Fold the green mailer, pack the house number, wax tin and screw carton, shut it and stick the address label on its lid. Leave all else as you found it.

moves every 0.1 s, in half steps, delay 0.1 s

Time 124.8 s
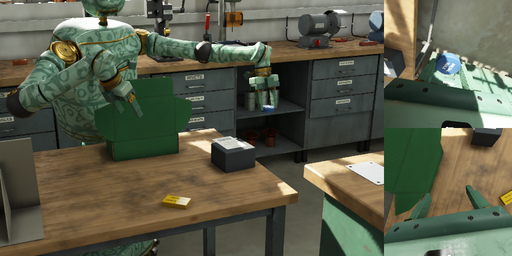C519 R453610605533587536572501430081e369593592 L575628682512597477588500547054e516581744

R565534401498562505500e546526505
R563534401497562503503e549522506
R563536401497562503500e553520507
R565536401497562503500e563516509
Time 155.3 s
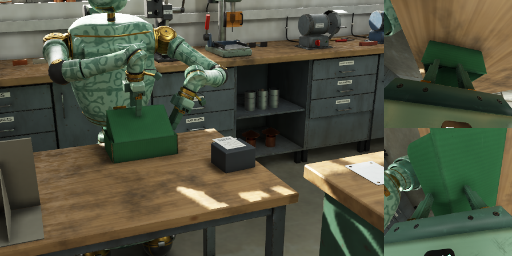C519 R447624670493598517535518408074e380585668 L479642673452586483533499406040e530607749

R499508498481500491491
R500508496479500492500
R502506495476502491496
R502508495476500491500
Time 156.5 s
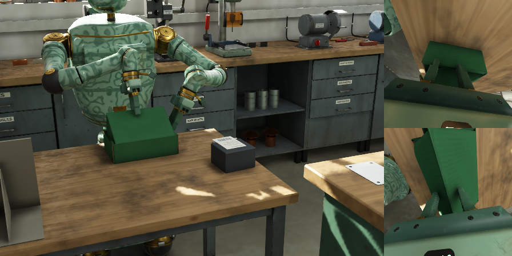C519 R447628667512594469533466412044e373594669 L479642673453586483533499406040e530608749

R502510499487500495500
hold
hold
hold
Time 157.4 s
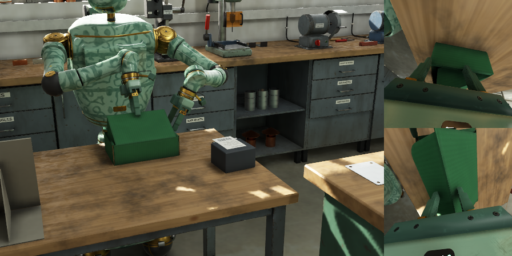C519 R448629667514591462532459415043e372596669 L478642673453586483532499405074e531608750

L500516500
R500500496503498501505 L500518500
R501498487510494502500
R500496485508494503496
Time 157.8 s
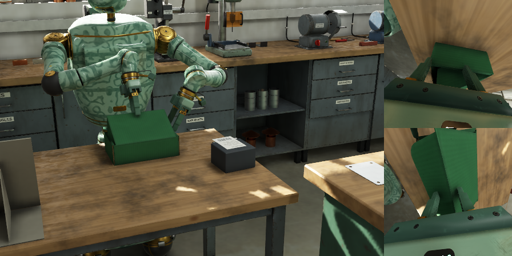C519 R448629667514592462533460415048e372596669 L478642673452586482532498405074e530608750

R501498487497498499500
R502502490489500496496
R500508496487500495500
R498508496489500496500
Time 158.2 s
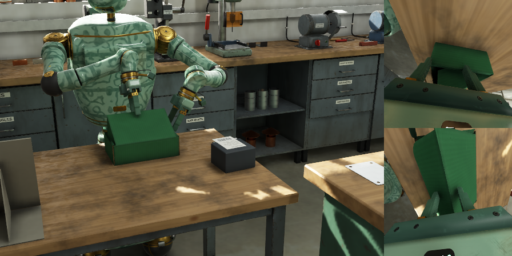C519 R448628665515592463535460415044e371596669 L478642673452586482532498405074e530608750

hold
hold
R500500489506502504500
R498496486511504506500
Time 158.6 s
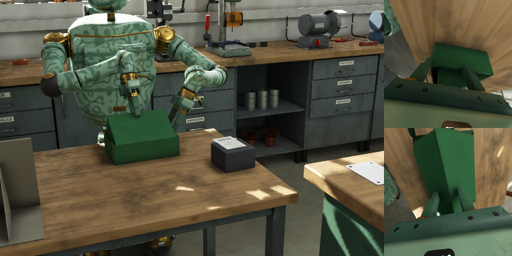C519 R448629665517590459534456417044e371598669 L478642673452586482532498405074e530608750

R500496485509502505500
R503496488503500503494 L501518502506500499500
R505496487497500499500e503508503
R506498489489502496496
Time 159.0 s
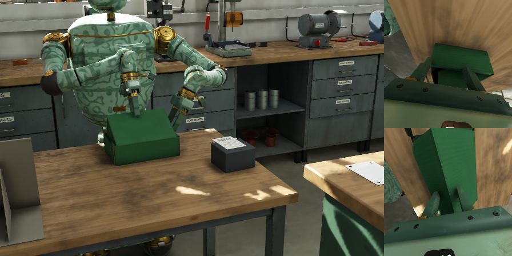C519 R448628663514593465534462414039e372595669 L478642673452586481532497405074e530608750

R504502489484502494500
R503504492484500494500
hold
R502504495497500497500
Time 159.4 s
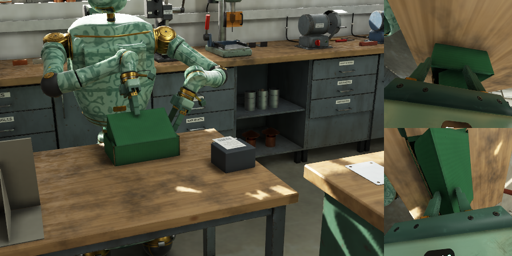C519 R448627662517589457533454418036e371598669 L478642673452586481532497405074e530608750

hold
hold
R503504497498500501490
hold
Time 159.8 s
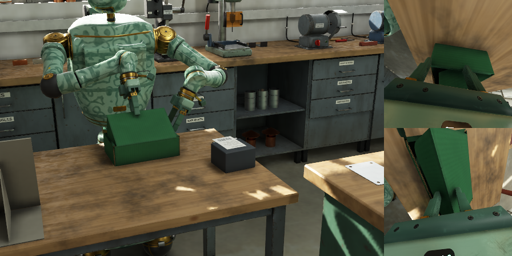C519 R448627662518588456532452418036e371598669 L478642673452586481532497405074e530608750

hold
R503502497
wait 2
R503504497
R502510499494502496500
R501516502489502494500
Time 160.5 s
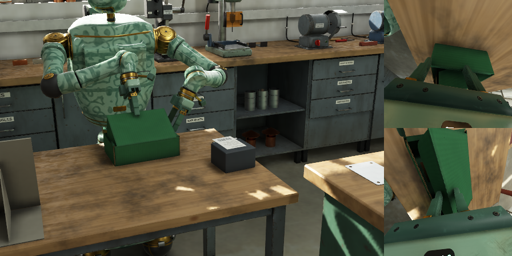C519 R448628662517588455533452419028e371598670 L478642673452586481532497405074e530608750

hold
hold
R503504497
R503504497499500498500
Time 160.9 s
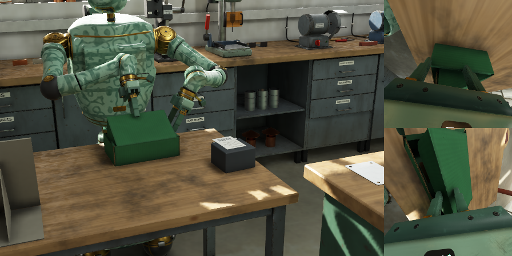C519 R448629663519585451531447421028e370600670 L478642673452586481532497405074e530608750

hold
hold
R502512499495500498500
R501520502487500495500
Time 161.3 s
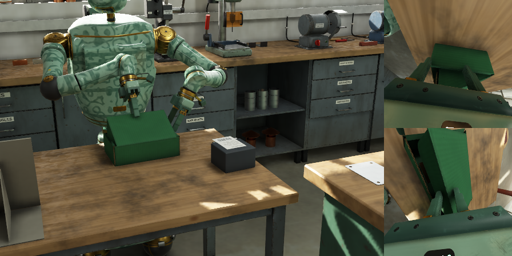C519 R448629663520584450531446422028e370600670 L478642673452586481532497405074e530608750

R499522503483500492500
R501522502485500491500
R500522500486500493500
R500522500489500496505
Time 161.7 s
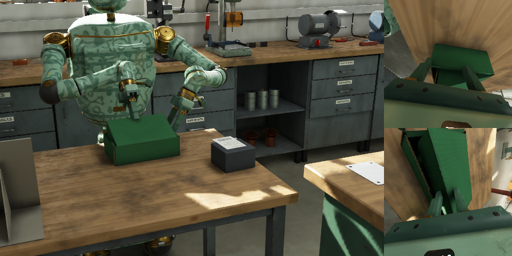C519 R447634664524577441528436428028e368605672 L478642673452586481532497405074e530608750

R496514502514500507500
R494506505541498517506
R494500505554496522500
R494498511556494523510
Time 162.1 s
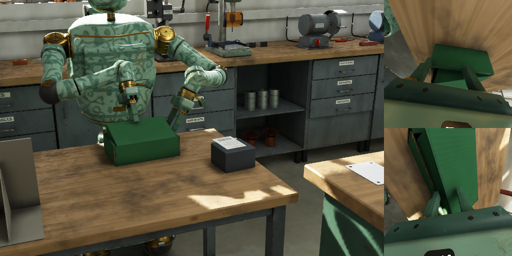C519 R446636665518587454533451419040e368605672 L478642673452586481532497405074e530608750

R493502514548496520500
R495510513541498519500
R497516508538500516500
R498518505534500513500e520500504
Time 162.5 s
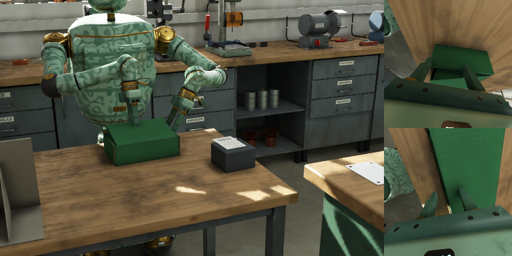C519 R445637667505599487539487409050e371598670 L478642673452586481532497405074e530608750

R500518500527500512500
R500518500519500509500
R500516500511500504500
R500514500505500502500
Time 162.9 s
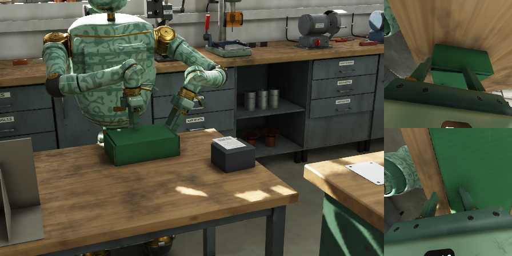C519 R445640668497600506539507408050e375598670 L478642673452586481532497405074e530608750

hold
hold
hold
R497458493502494499500 L500464500
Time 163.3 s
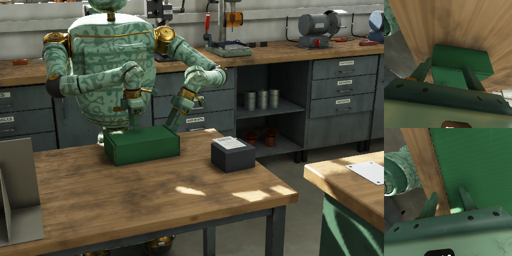C519 R445642668497600507539508408050e375599671 L478642673452586481532497405074e530608750

R489418481502482499497 L506418495505498496492
R470424459503458497497 L538418476491492480500
R452458438504434494500 L570452462476486462487
R444482424506422493500 L595478448467480451500
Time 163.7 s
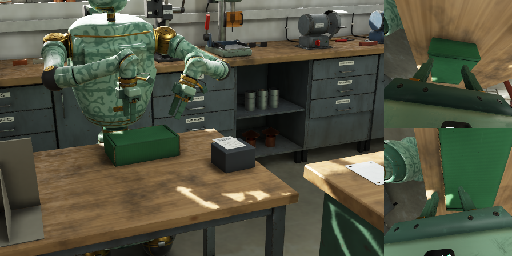C519 R440628662497600509559509420047e373590668 L484629670462589476535490407057e533601747

R444494424506420493497e464498494 L605492442464478448491
R443496423503420492500e465486491 L610498442462478445500
R444494424503420492500e473486493 L606500443462480445492
R444494424503420492500e480488494 L599512447464480448500
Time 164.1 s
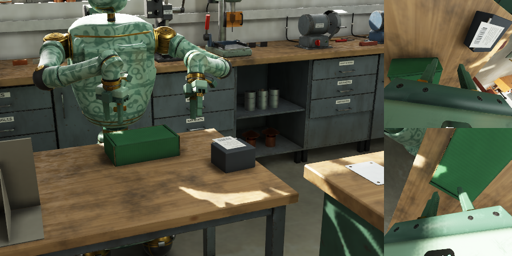C519 R428627645496599511594507467044e366589666 L506628657503586449538452421040e534599749

R444496424503420492496e485488496 L587526454467482456500
R444496424503420492500e492486497 L552518474479490472500
R446494430503424492500e499484498
R465496457500452496500e502490499 L503502501498500496500
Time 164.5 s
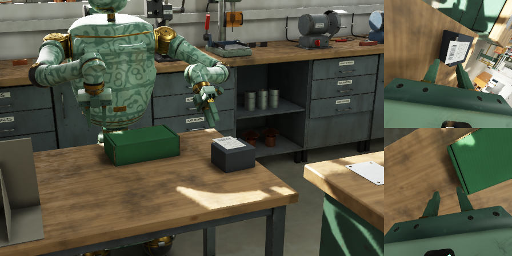C519 R416626628495599513596501527040e363587665 L521632649529571436530430435040e533604751

hold
R500500500498498501500
L498498501
L499502498500500500493
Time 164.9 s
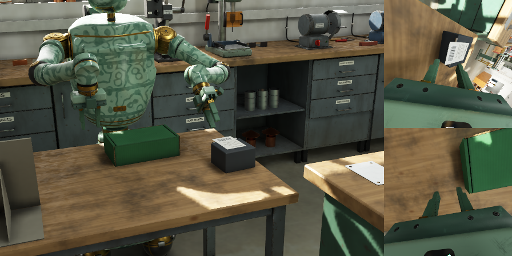C519 R413625625494599513592500540040e363585665 L521632649529571436529430435040e533604751

L511528482
L525552467
L526544464
L518520468
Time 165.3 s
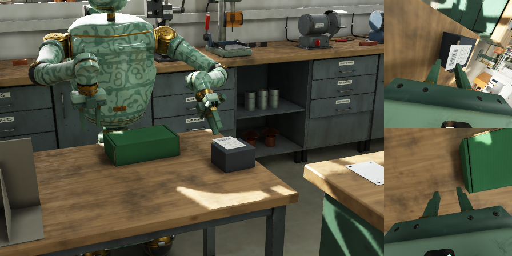C519 R413625625494599512592500540040e363585665 L525639644529571436530430435033e531606749

L515504469497498499500
L512500473
L509500485
L503498497
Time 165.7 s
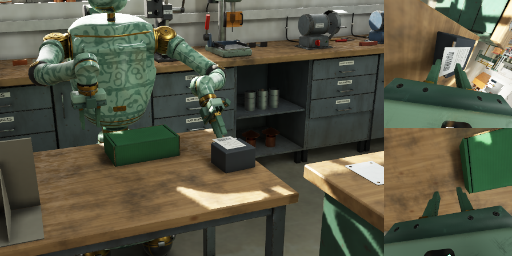C519 R413625625494599512592500540040e363585665 L528640638530571436530429436033e528606744

L501486502
L501476502
L498480501
hold
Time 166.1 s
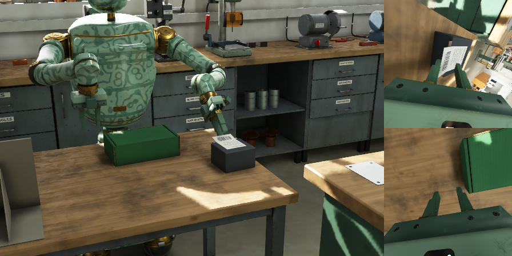C519 R413625625494599512592500540040e363585665 L528637638530570436530429436033e528605744

L500498500
L501500502500500500467
hold
hold
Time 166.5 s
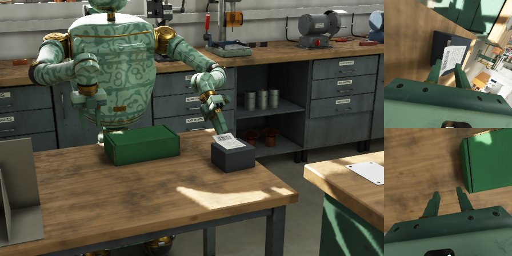C519 R413625625494599512592500540040e363585665 L528637638530570436530429436016e528605744

hold
hold
hold
L503470497
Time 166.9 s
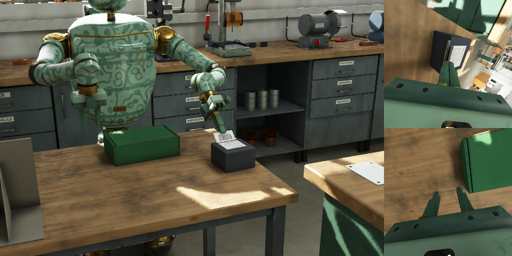C519 R413625625494599512592500540040e363585665 L528637638530570435530429436000e528605744

L504442489
L508428483
L507430481
L504420479
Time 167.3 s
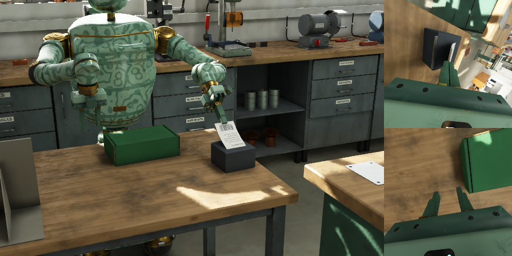C519 R413625625494599512592500540040e363585665 L529626635530570436530429436000e528601741

L493414479
L457438493
L423466509
L405486519
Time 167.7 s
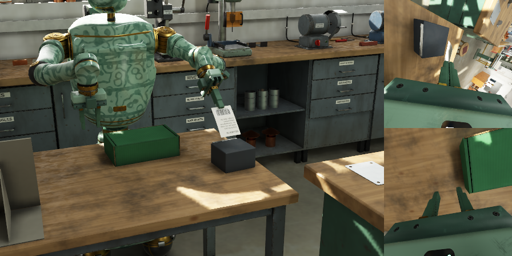C519 R413625625494599512592500540040e363585665 L523611632530571436530429436000e527594735

L400496521500502500500e484506485
L400502521
L401502523
L399504524
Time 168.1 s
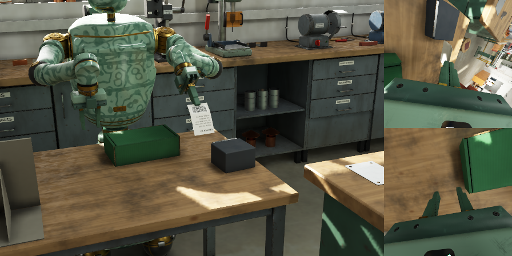C519 R413625625494599512592500540040e363585665 L502610637529570435529429436000e523596732

L399502524
L399502524
L401502523500502500500
L400502521
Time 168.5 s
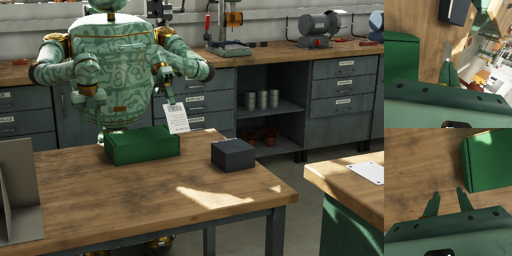C519 R413625625494599512592500540040e363585665 L480611642529571435529429436000e515598725

L401502523
L401502523
L402504522
L412518520
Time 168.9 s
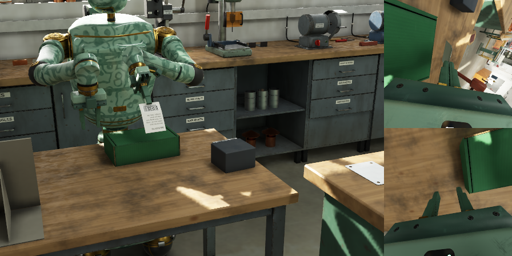C519 R413625625494599512592500540040e363585665 L459611647529571435529429435000e502600719

L429532517
L458524510500502500500
hold
L499500503
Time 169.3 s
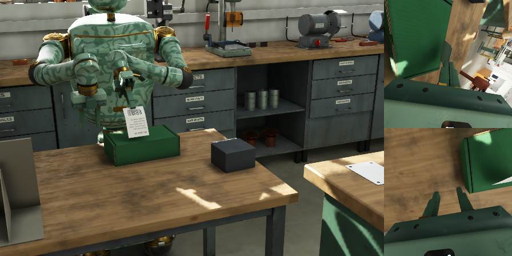C519 R413625625494599512592500540040e363585665 L446616650529571435528429435000e492603715

hold
L499502503
L496514511
R506500504 L494528520498502501500
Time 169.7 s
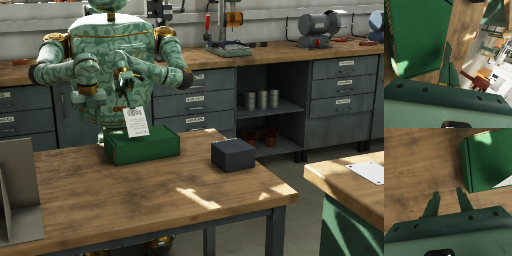C519 R413625625494599512592500540040e363585665 L446617650528571435528429435000e492603716

R541504519 L493534523
R580508536 L491534524
R599510545 L491534524
R597510544500502500500 L491534524e502516510
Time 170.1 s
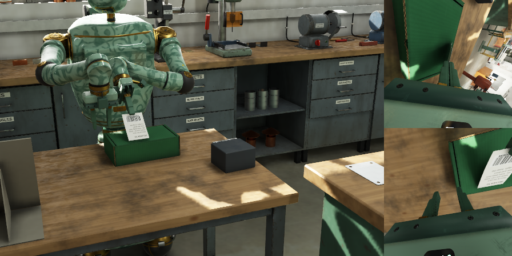C519 R424627630494599513592500540040e369585666 L444624655527570434528429435000e493608718

R591512542 L490534522
R585514538 L491534519
R569520532 L495530513
R551526525 L497522508
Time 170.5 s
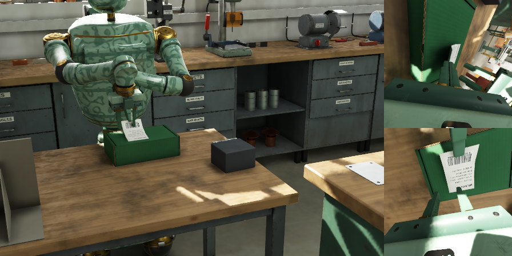C519 R444630638494599513592500539040e386585671 L442632659527570434528429435000e493612721

R536532517 L498514505
R525532511
R514520507
hold
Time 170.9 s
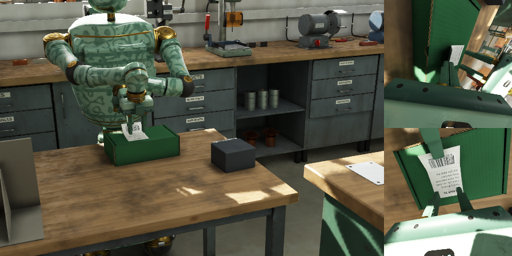C519 R451637641494599513592500539040e394587675 L442635660527570434528429435000e493613722

hold
L498498501
R500502500
R500512500502500499500
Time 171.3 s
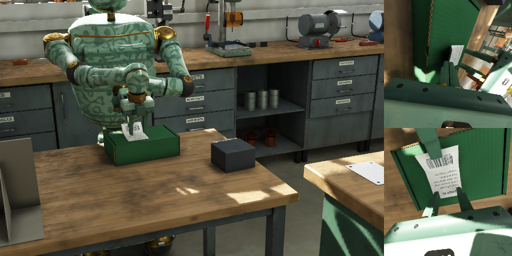C519 R451637641494599512592500539040e395588675 L442634660528570434528429435000e493613721

R499524503
R499528503
R500522500
R500514500
